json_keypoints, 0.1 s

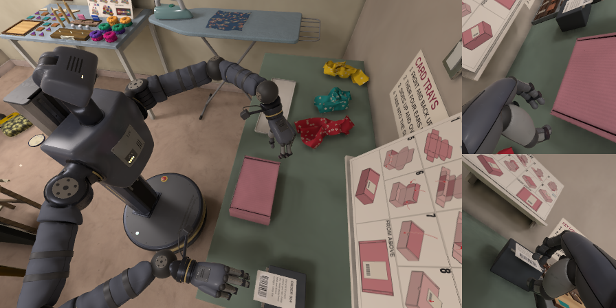R 617 -303 890, 73 2 -68, 68 2 73, 30, tips 15 24 125, 24 70 125, 6 69 125, -10 40 66, -21 39 60. L 652 135 941, 0 0 -100, -74 67 0, 36, tips 15 -21 124, 23 -72 125, 6 -73 125, -10 -40 66, -21 -39 60. Base. Camera 643 -344 1605, -19 53 -83, 96 26 -6
{"right": {"points": [529.0, -306.0, 972.2, 599.6, -304.0, 872.0, 633.8, -302.9, 908.6], "thumb": [15.1, 24.1, 124.5], "index": [24.2, 69.5, 125.4], "middle": [6.1, 68.8, 125.3], "ring": [-9.8, 40.1, 66.4], "little": [-20.9, 39.0, 59.7]}, "left": {"points": [651.1, 134.2, 1060.7, 630.7, 153.5, 940.7, 672.4, 116.0, 940.7], "thumb": [14.9, -21.5, 124.1], "index": [23.5, -72.5, 125.4], "middle": [6.2, -72.6, 125.2], "ring": [-9.9, -40.1, 66.4], "little": [-20.8, -38.9, 59.7]}, "base": [0.0, 0.0, 0.000]}

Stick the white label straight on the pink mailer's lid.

{"right": {"points": [533.4, -305.9, 970.5, 603.9, -303.9, 870.2, 638.3, -302.8, 907.1], "thumb": [15.2, 23.9, 124.6], "index": [24.2, 69.7, 125.5], "middle": [6.1, 68.9, 125.3], "ring": [-10.5, 39.7, 66.0], "little": [-21.3, 38.8, 59.9]}, "left": {"points": [650.9, 134.2, 1060.6, 630.7, 153.4, 940.6, 672.1, 116.1, 940.6], "thumb": [14.8, -21.8, 124.1], "index": [23.5, -72.3, 125.4], "middle": [6.2, -73.1, 125.1], "ring": [-9.8, -40.2, 66.0], "little": [-21.1, -39.1, 59.1]}, "base": [0.1, 0.0, 0.000]}
